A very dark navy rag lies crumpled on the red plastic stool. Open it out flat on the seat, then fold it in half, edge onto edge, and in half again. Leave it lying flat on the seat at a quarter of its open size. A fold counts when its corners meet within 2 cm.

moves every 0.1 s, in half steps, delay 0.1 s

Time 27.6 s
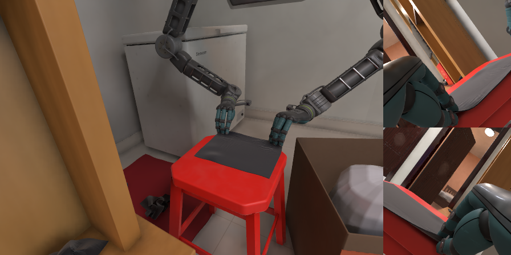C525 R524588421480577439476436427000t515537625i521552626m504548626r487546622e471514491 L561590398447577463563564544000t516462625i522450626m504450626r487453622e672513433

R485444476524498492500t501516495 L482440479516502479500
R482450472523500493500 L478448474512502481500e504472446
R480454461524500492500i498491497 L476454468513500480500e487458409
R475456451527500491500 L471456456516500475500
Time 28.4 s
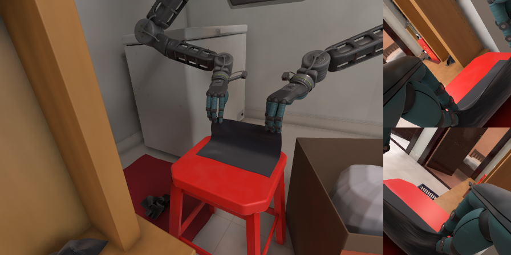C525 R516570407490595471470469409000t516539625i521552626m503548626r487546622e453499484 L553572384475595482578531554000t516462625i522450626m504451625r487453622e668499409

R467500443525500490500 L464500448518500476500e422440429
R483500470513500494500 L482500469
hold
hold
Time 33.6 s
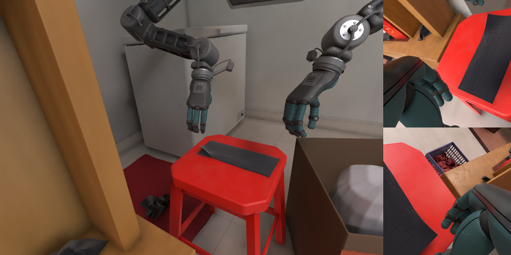C525 R503570396493598516477514404037t515521624i522572625m504573625r487573622e447491470 L567565367512599493593492537038t514480624i521427625m504426625r487427622e660466387

R502504504504492500500
R503506507506486502500
R503508509509480501500e501504506
R506510513512474500500e503506514
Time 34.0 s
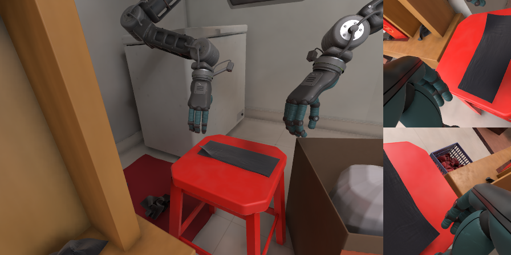C525 R503571397492598518482516403037t515521624i522572625m504573625r487573622e447490470 L567565367512599493593492537038t514480624i521427625m504426625r487427622e660466387

R508512517513470499500e505508515
R509512515513464499500e503506514
R509514515511460498500e503508514
R507512514511456498500e504508517
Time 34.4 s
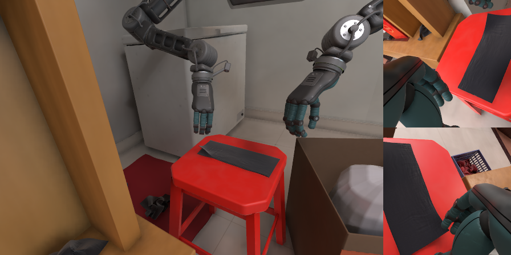C525 R505573400488596524502524403037t515521624i522572625m504573625r487573622e447492473 L567565367512599493593492537038t514480624i521427625m504426625r487427622e660467387

R506512516509454497500e504506519
R507510514506452494500e505506522
R507510512503450492500e505506522
R505508508500450493500e505508522 L500500500
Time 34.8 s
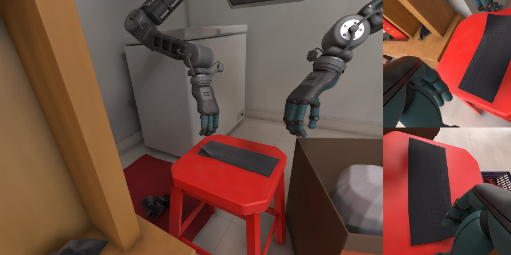C525 R506575403482595525533530410037t515521624i522572625m504573625r487573622e448493476 L567565367512599493593492537038t514480624i521427625m504426625r487427622e660466387

R502506504495450492500e505506522
R502504501491452492500e504506524
R498504499487456494500e504504524
R497502498486460496500e505504522
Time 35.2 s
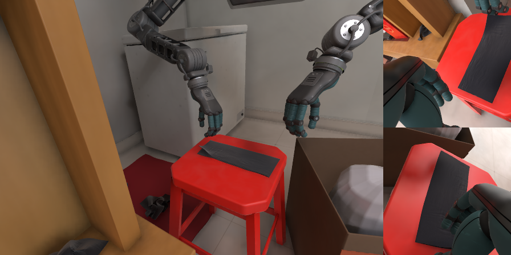C525 R507576404480597516563525426037t515521624i522572625m504573625r487574622e449495481 L567565367512599493593492537038t514480624i521427625m504426625r487427622e660466387

R496500495484462495500e504502519
R495500492483466496500e504502519
R494500491483470496500e504502517
R493500493485476497500e504502517
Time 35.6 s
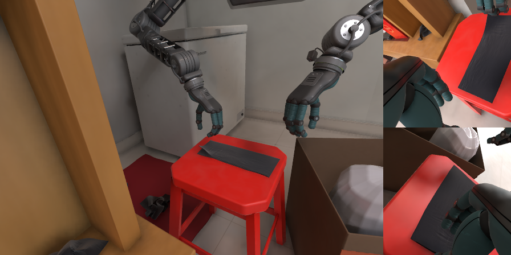C525 R506577402481598500581516444037t515521624i522572625m504573625r487574622e450495485 L567565367512599493593492537038t514480624i521427625m504426625r487427622e660466387

R491498492487480499500e503502514
R493498493488484500500e502500511
R494498494490488501500e502500508
hold
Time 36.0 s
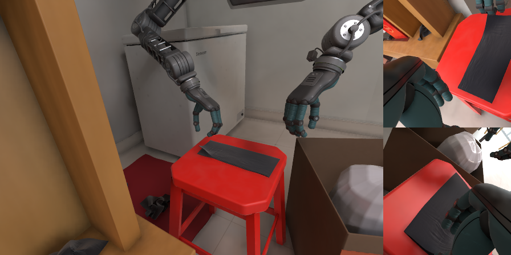C525 R505576400483598488589510455037t515521624i522572625m504573625r487574622e451495488 L567565367512599493593492537038t514480624i521427625m504426625r487427622e660466387

R498500499497498501500
hold
hold
hold
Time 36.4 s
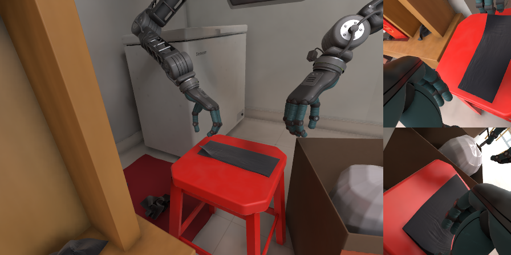C525 R504576400483597485590509457037t515521624i522572625m504573625r487574622e451495488 L567565367512599493593492537038t514480624i521427625m504426625r487427622e660466387

R505516496
R511542490
R512556489
R508554495
R503536499
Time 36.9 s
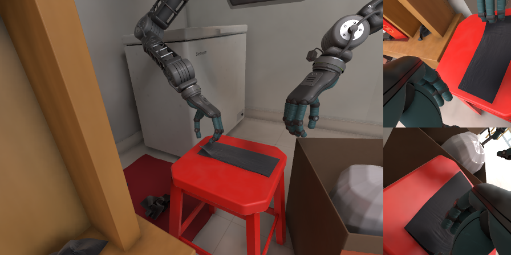C525 R506583398483597485590509457037t515521624i522572625m504573625r487574622e454500487 L567565367512599493593492537038t514480624i521427625m504426625r487427622e660466387

R499520502
R497508501
R499506502i499501500
R499506502
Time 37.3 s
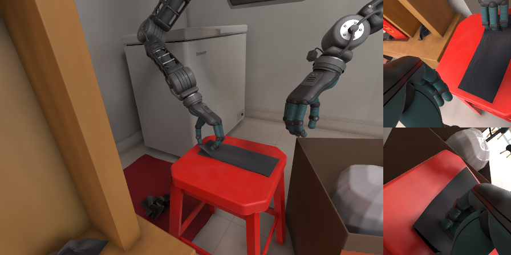C525 R506588398484597485590508457037t515521624i522572625m504573625r487574622e456502486 L567565367512599493593492537038t514480624i521427625m504426625r487427622e660466387

hold
R494504506
R484504511i501503501
R475504517i501503501
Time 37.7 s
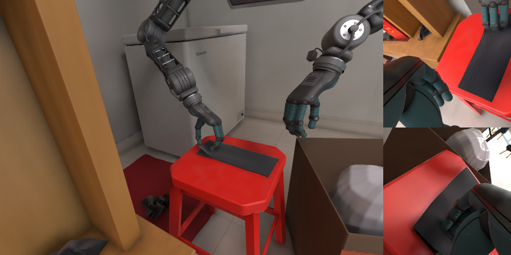C525 R506588398484597484590508457037t515521624i520572625m504573625r487574622e456502486 L567565367512599493593492537038t514480624i521427625m504426625r487427622e660466387

R469504523
R469506526
R470506524i501499500
R472506522i501498500
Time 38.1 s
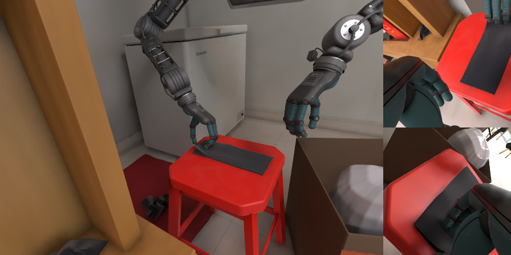C525 R501588401484597484590508457038t515521624i521575626m504573625r487574622e452498488 L567565367512599493593492537038t514480624i521427625m504426625r487427622e660466387

R470506521
R476506518i500497500
R485506512
hold
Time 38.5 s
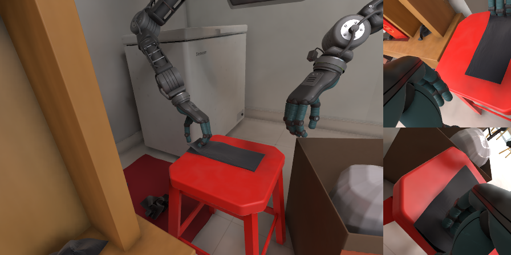C525 R496588404484597484590508457038t515521624i521575626m504573625r487574622e449493490 L567565367512599493593492537038t514480624i521427625m504426625r487427622e660466387

Ri501498500
Ri501498500
R497506505
R490506508
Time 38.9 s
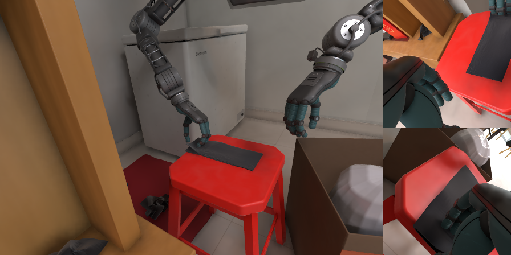C525 R496588404484597484590508457037t515521624i521573626m504573625r487574622e449493490 L567565367512599493593492537038t514480624i521427625m504426625r487427622e660466387

R484506514
R480506516
R483504515501498498500
R487500513496498488500
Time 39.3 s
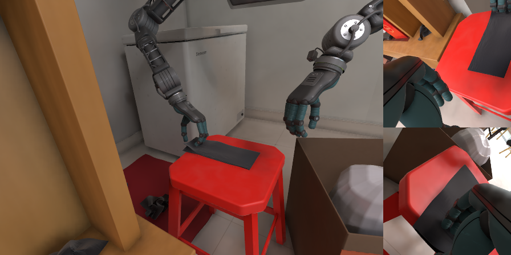C525 R493588406484598484590508457037t515521624i521573626m504573625r487574622e448491490 L567565367512599493593492537038t514480624i521427625m504426625r487427622e660466387

R489496510490500475500
R487500506488504466500e514510533
R486506503490506463500i499501500e539542546
R494512506493506460500e555556545
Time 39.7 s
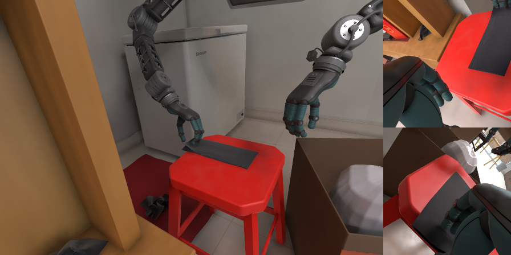C525 R491588407502598479589489457037t515521624i522572626m504573625r487574622e447489493 L567565367512599493593492537038t514480624i521427625m504426625r487427622e660466387

R495510504493506460500
R494510501492504461500
R494512501489504462500t501501500i500499500r500499500
R500512500489502462500
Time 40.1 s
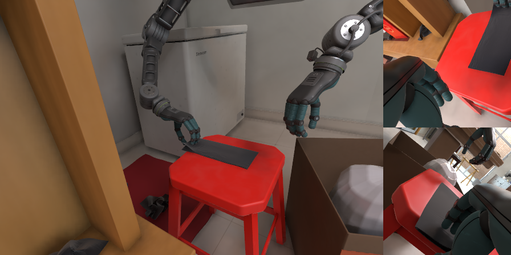C525 R491590408527592473581463455037t515521624i521573626m504573625r487574622e458500499 L567565367512599493593492537038t514480624i521427625m504426625r487427622e660466387

R506514499490502460500r500497500
R513512491489500462500t500505499i500497499m500499500r500498500
R516510489489500465500t500504500i500496500m500495500r500496500
R513504491492500478500t500504500
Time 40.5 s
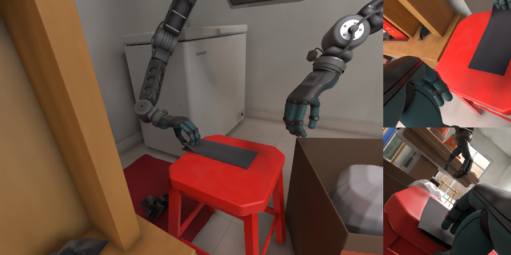C525 R493592407551579466567439458033t515523624i521570625m504572625r487571622e468510495 L567565367512599493593491537038t514480624i521427625m504426625r487427622e660466387

R507500497i500496500m500495500r500495500
R499496502t500503500i500496500m500496500
R496496502i500495500m500495500r500495500
R496496502t500503500i500496500m500495500r500496500
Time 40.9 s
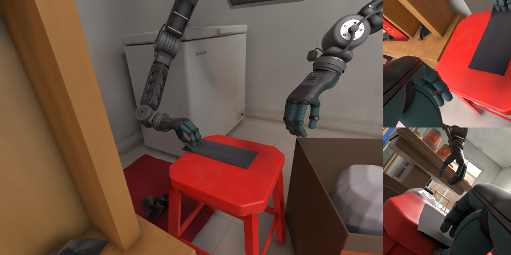C525 R494591406556575464563434460024t515527624i521566625m504566625r487566622e471513492 L567565367512599493593492537038t514480624i521427625m504426625r487427622e660466387

R497496501t500503500i500495500m500495500r500495500
R496496502t499503500i500496500m500496500r500496500
R496494502t499504500i500495500m500495500r500495500
Ri500496500m500496500
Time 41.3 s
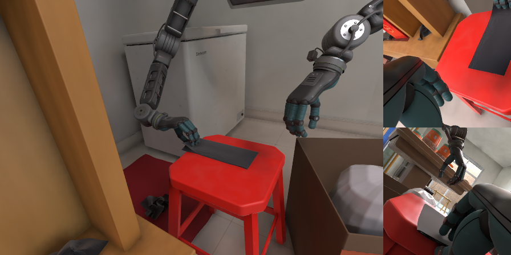C525 R494591406556575464563434460015t515530624i521560625m504560625r487560622e470512493 L567565367512599493593492537038t514480624i521427625m504426625r487427622e660466387

R497496501t500504500i500495500m500495500r500494500
R497496501t500504500i500495500m500495500r500494500
Rt500504500i500494500m500495500r500494500
R499498502t500504500i500494500m500495500r500494500
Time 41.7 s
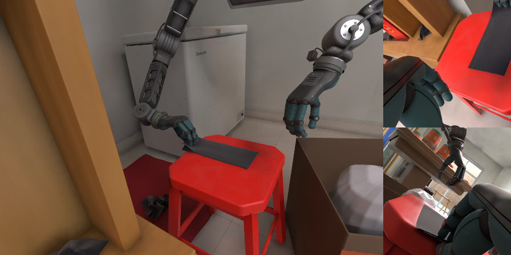C525 R493590407556575464563434460005t515535624i521555626m504554625r487554622e470512493 L567565367512599493593492537038t514480624i521427625m504426625r487427622e660466387

Rt500504500i500494499m500495500r500494500
R500500500t500506500i500493498m500494500
Rt500507499m500494499
Rm500497498
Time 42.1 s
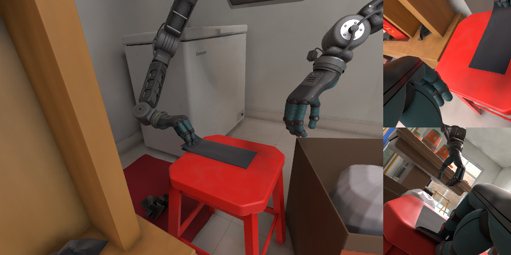C525 R493589406556575464563434460002t515534626i521551626m504551627r487548622e470512494 L567565367512599493593492537038t514480624i521427625m504426625r487427622e660466387

Rt501513496i499492497m501495497
Rt502517494i499490496m501494496
Rm501493497 L500500500
hold
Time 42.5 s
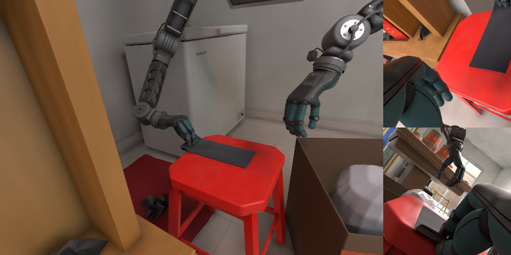C525 R493589406556575464563434460000t515536625i522550626m504551626r487548622e470512494 L567565367512599493593492537038t514480624i521427625m504426625r487427622e660466387

hold
Rt501516495
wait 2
R504476498509500513500e470472524
R510450492517500525500e444446540
R519432486522500533500
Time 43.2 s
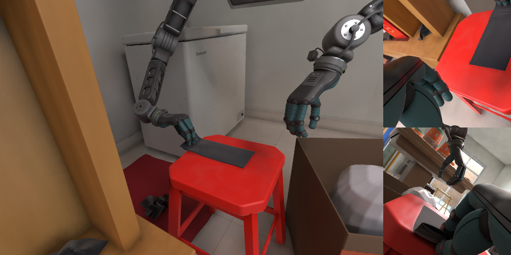C525 R494586406552579467567439458000t515536625i522550626m504549626r487547622e468510495 L567565367512599493593491537038t514480624i521427625m504426625r487427622e660466387

R527434480522500533500
R543440470520500532500
R554448464521498530500
R559456460519500529500m500496498
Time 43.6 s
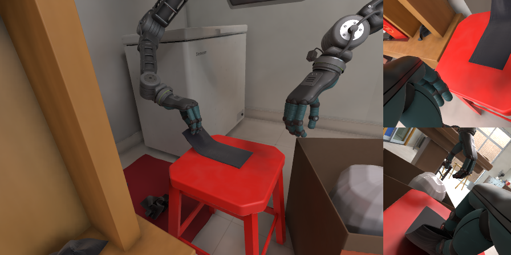C525 R500575402531593480578463450000t515536625i522550626m504549626r487547622e453496498 L567565367512599493593492537038t514480624i521427625m504426625r487427622e660466387

R560464458519500529500
R565476458519500529500
R567486458521500530500
R569498459520502532500
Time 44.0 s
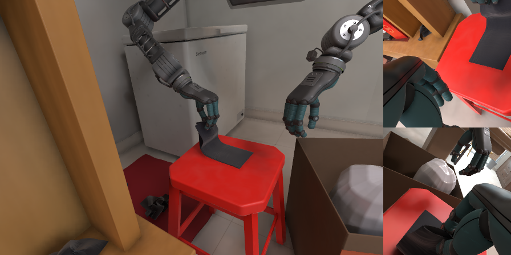C525 R511569395511599493584487447000t515536625i522550626m504549626r487547622e445488483 L567565367512599493593492537038t514480624i521427625m504426625r487427622e660466387

R566504459520502532500
R543506470514502523500
R517502485
hold
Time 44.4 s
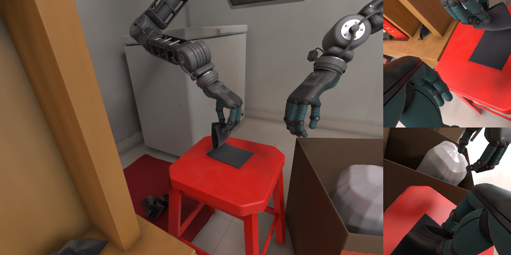C525 R522569388493600504584508446000t515536625i522550626m504549626r487547622e453499469 L568565367512599493593491537038t514480624i521427625m504426625r487427622e660466387

hold
hold
hold
hold
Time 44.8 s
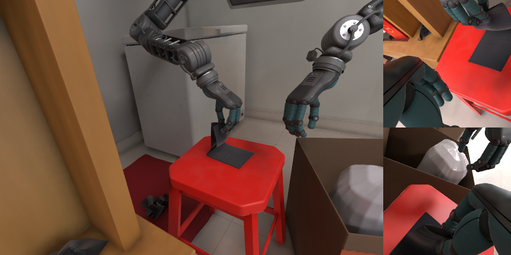C525 R521569389493600505584509446000t515536625i522550626m504549626r487547622e454500469 L567565367512599493593492537038t514480624i521427625m504426625r487427622e660466387

hold
hold
hold
hold
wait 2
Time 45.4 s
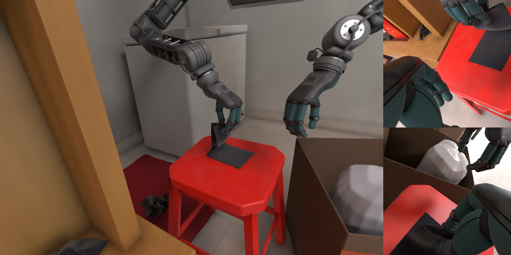C525 R521569388493600504584508446000t515536625i522550626m504549626r487547622e454500469 L567565367512599493593492537038t514480624i521427625m504426625r487427622e660466387

R512516489508504510500
R524530473514508519500
R534540465518510524500
R532542468517508525500
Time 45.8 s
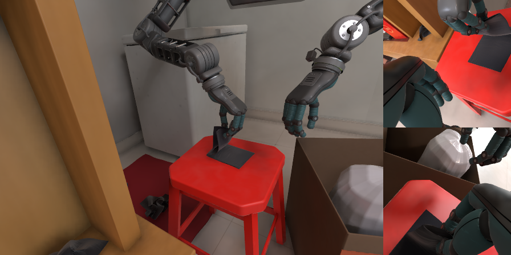C525 R523573386485598511581518444000t515536625i522550626m504549626r487547622e458503465 L567565367512599493593492537038t514480624i521427625m504426625r487427622e660466387

R523544479513504520500
R515540488509502515500
R508536495508500510500
R508530495506500509500
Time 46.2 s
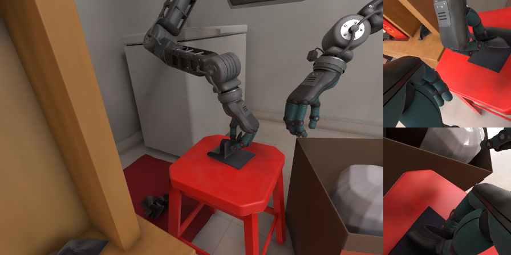C525 R527581382473594520576534444000t515536625i522550626m504549626r487547622e469509455 L567565367512599493593491537038t514480624i521427625m504426625r487427622e660466387

R505520496
hold
R501502498t501511497i498494498m501499499r500502500
R504500498t500505498i499502499m500505499r500507500
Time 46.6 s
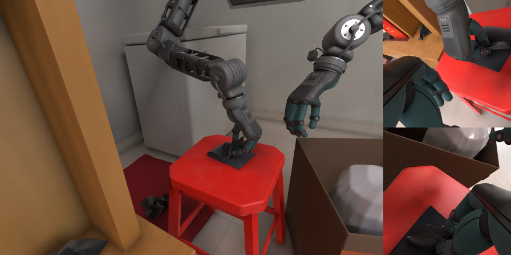C525 R528585381470593522575537445000t515536625i522550626m504549626r487547622e472511452 L567565367512599493593491537038t514480624i521427625m504426625r487427622e660466387

R508500495t500498499i499512501m500510499r500509500
R510498495t500500499i500507499m500508499r500508500
R510498492t501494500i500512498m500510501r500508499
R510498492t500495500i500506499m500505501r500507500
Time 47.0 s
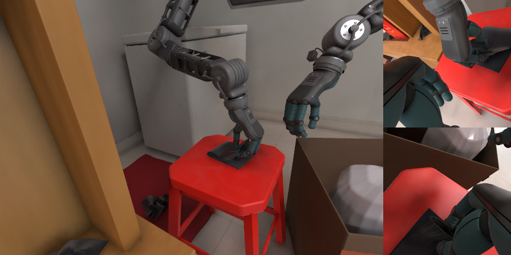C525 R530585380470593522575537445007t515536624i521557626m504558625r487556622e473511452 L567565367512599493593491537038t514480624i521427625m504426625r487427622e660466387

R511498490t500493500i500507500m500506500r500509500
R514494490t500494500i500505501m500505500r500508500
R514492490t500494500i500505500m500506500r500506500
R510484492498500499500t500495500i500505500m500506500r500505500
